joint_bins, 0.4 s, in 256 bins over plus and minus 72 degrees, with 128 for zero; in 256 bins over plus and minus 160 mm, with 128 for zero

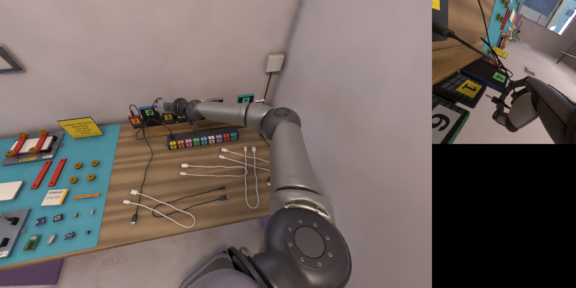R joints 83 51 79 77 -34 4 -123, 710 -204 1007, 88 -22 -42, 31 94 15, 0, tips 15 29 91, 19 45 92, 5 38 52, -8 36 47. Torso joints 818. Base. Head -35 52. Camera 112 -46 1484, 50 -36 -79, -58 -81 0

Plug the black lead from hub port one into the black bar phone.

84 122 189 126 106 119 120 0 128 133 124 129 125 125 128 128 128 128 128 128 128 128 128 128 128 128
